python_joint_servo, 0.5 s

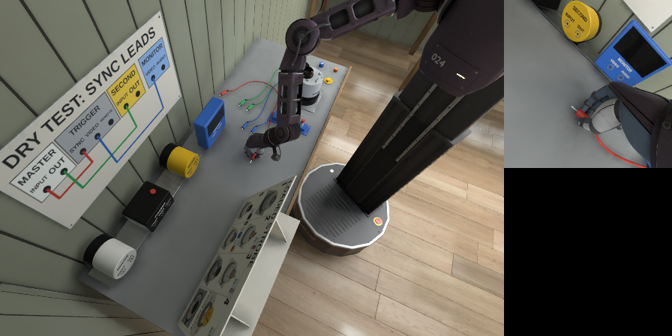R joints 59 33 -121 74 -150 61 -39, 474 -257 793, 3 2 -100, 57 -82 0, 8, tips 13 30 104, 20 50 105, 5 49 105, -9 36 47, -18 35 43. Torso joints 820. Base. Camera 811 158 1644, -31 -38 -87, -83 56 5
arm.servo_j([1.038, 0.572, -2.116, 1.290, -2.624, 1.068, -0.682])
arm.gripper.move(0.008)
arm.move_thumb(0.013, 0.030, 0.104)
arm.move_index(0.020, 0.050, 0.105)
arm.move_middle(0.005, 0.049, 0.105)
arm.move_ring(-0.009, 0.036, 0.047)
arm.move_little(-0.018, 0.035, 0.043)
torso.move(0.820)
base.move(0.000, 0.000, 0.000)

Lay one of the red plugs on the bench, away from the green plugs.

arm.servo_j([1.038, 0.572, -2.116, 1.291, -2.625, 1.068, -0.682])
arm.gripper.move(0.020)
arm.move_thumb(0.012, 0.022, 0.104)
arm.move_index(0.020, 0.058, 0.105)
arm.move_middle(0.005, 0.057, 0.105)
arm.move_ring(-0.009, 0.036, 0.049)
arm.move_little(-0.018, 0.035, 0.044)
